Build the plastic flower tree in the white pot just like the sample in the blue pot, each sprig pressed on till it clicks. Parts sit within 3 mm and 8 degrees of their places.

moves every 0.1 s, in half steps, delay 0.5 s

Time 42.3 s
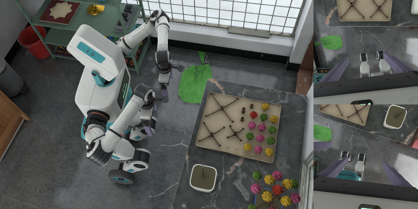C558 R447833420500600500483500401128e401780362 L466850478500600500483500401128e461794552

hold
R493504496 L502492513500496497500
R481512489 L504482532500490494500
R473518482 L506474548499480489500
R467522480 L506470553498472485500
R469520481 L506470553500470482500
R476514485 L506472551503470481460
R487508491 L507474546503468481460
L507474546502468483460e469478526
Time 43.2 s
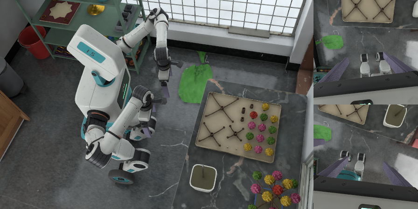C558 R443835418500600500483500401128e399782359 L466846484505600500491500400128e459793558

R498500499 L507474546504468483500e470478522
L507476546506468484500e470476516
L506476548507470482460e460466515
L505474549507470482460e455464512
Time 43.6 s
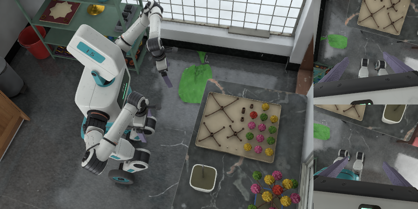C558 R438839415500600500483500401128e395786355 L468840495519598503515500401128e452789567

L505472552509468484460e454464507
L505470555510468485460e461470506
L504466559510470485460e470482511
L504464565510472485469e474492515
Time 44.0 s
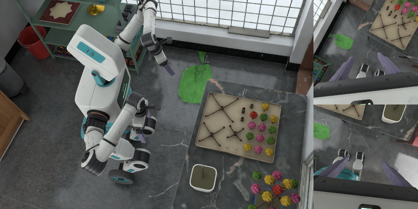C558 R438839414500600500483500401128e395785354 L469834506530595512538500408088e444783571

L504468559508480491500e479500518
L502476544
L502486525
L502494510
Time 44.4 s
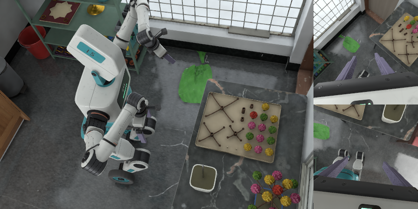C558 R438839414500600500483500401128e395786354 L470828518536589527559500420048e436777574

hold
L500500500
hold
hold
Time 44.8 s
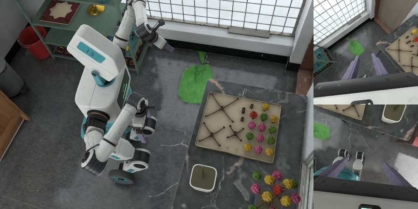C558 R438839414500600500483500401128e395786355 L471822528537587532566500425036e432779578

B500500499
B500500494
B500500485
R500500500 B500500475
B500500465
B500500455
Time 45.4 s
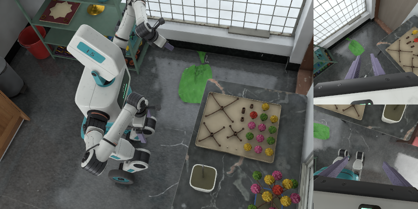C558 R438839414500600500483500401128e395786355 L471822528537587533566500425036e432779578

R498500499 L501500498 B500500447
B500500441
B500500435
L498500499 B500500429
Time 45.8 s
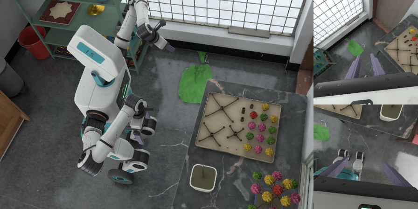C558 R434839411500600500478500403128e386786353 L473822522539587531562500421036e439779574

B500500425
B500500423
B500500421
B500500421
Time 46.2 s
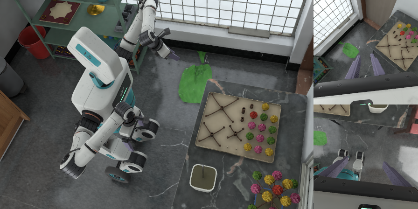C558 R422839401500600500461500408128e364786353 L480822505544587524548500412036e456778560

B500500423
B500500427
B500500431
B500500436
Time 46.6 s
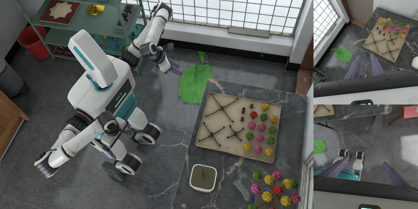C558 R404839392500600500441500419128e335786358 L483822479548587513526500403036e473778538

B500500442
B500500449
B500500458
L502500501 B500500467
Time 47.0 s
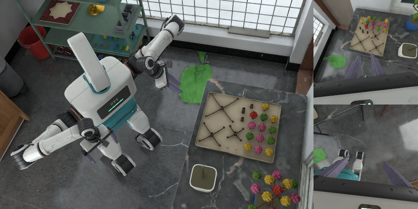C558 R383839387500600500424500435128e309786370 L481822453550587502503500400036e484778513

B500500477
B500500487
R503500500 L502500501 B502500497
B512500509
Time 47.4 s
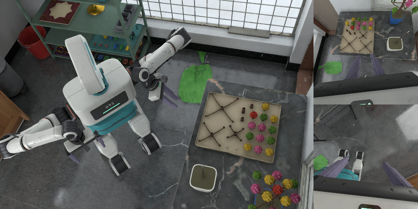C558 R368839386500600500414500449128e293786381 L475822435549587493486500401036e489778495

B527501521
B541501532
B551501539
L502502501 B555502542
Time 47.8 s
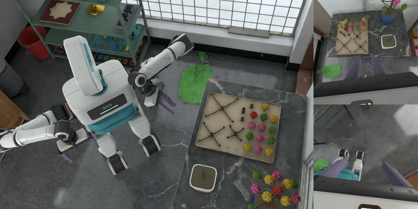C558 R362839387500600500411500454128e289786385 L473822429549587490480500402036e490779490

B554502541
B548502537
B538501530
B524501519
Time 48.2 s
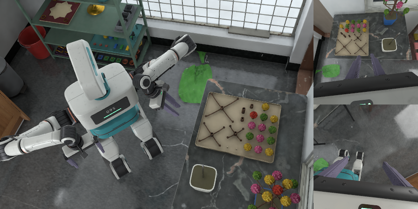C558 R376839375500600500415500448128e305786364 L483822425549587493487500401036e496779486

L497498500
hold
hold
hold
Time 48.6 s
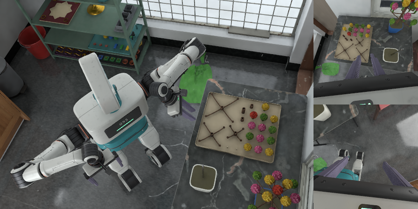C558 R400839356500600500422500438128e330786338 L500822419550587500499500400036e505779482

hold
hold
L503502500
L521508500
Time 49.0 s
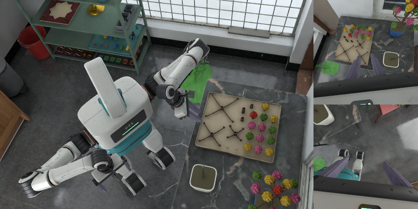C558 R404839354500600500423500436128e332786336 L503822419550587501501500400036e506779482

L544518501
L566530507500502500500
L580540512500506500500
L585546518500506500500
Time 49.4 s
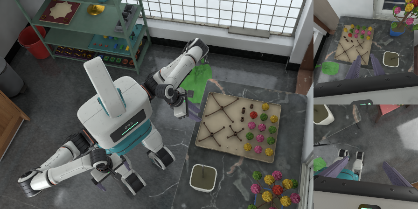C558 R404839354500600500423500436128e332786336 L503822418550587501501500400036e506779482

L585550524498506499500e522560551
L583554527500506497500
L579556531500508497500
L576558537500508500500
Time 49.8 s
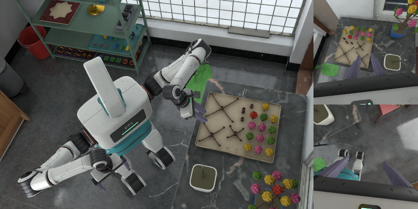C558 R404839354500600500423500436128e332786336 L514827419549587500500500400036e512788487

L572560542500508500500
L568562546498508499500
L564562548500508497500
L560564553500508497500
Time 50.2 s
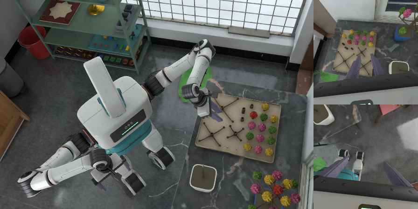C558 R404839354500600500423500436128e332786336 L532839425550587498495500400036e516802498

L556566554501508498500
L554566557500506500500
L549566559498506499500e461574545
L544568562500506497500
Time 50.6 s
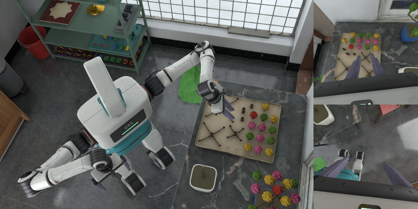C558 R404839354500600500423500436128e332786336 L548852435549587494489500401036e515819511

L540570561501506498500
L535574563500506500500
L530574563e450552530
L522570557e455546524
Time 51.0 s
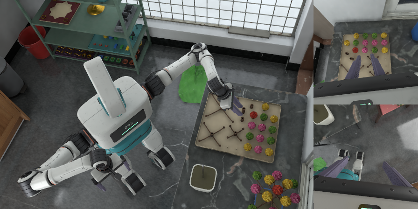C558 R404839354500600500423500436128e332786336 L560867447549587492483500401036e508836523

L516566546e463532518
L509556526501500498500e474520512
L502542510
L500520503
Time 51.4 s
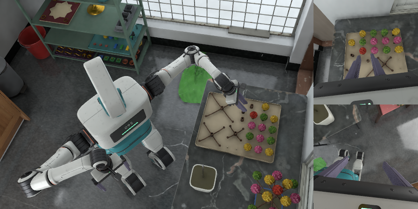C558 R404839354500600500423500436128e332786336 L569883461548587489478500402036e497848530

L499506502
hold
hold
L501516498
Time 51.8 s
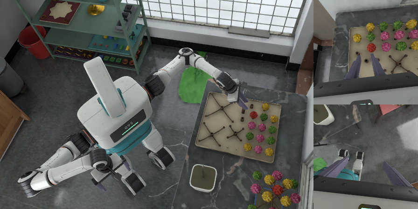C558 R404838354500600500423500436128e332785336 L571897469549587489478500402036e491853533

L503532497
L501542498e500484506
L500544500e502476507
L499538502e503478505
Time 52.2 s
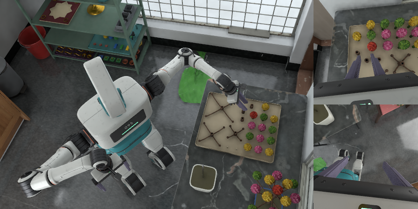C558 R404839354500600500423500436128e332785336 L571898470549586489478500402036e490853533

L500528500e503484503
L500514500
L500504500499500502500
hold
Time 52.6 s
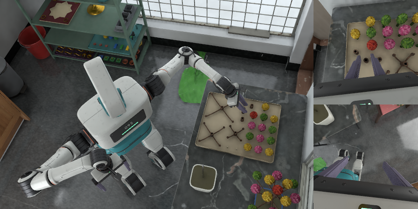C558 R404839354500600500423500436128e332786336 L572907469549587489478500402036e491850534

L500498500500500500464
hold
hold
hold
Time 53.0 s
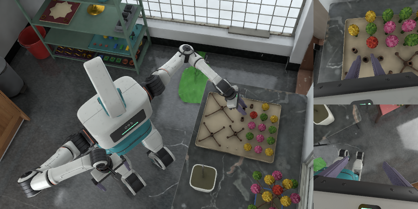C558 R404839354500600500423500436128e332785336 L572911469549587489478500402036e491848535

hold
hold
hold
hold
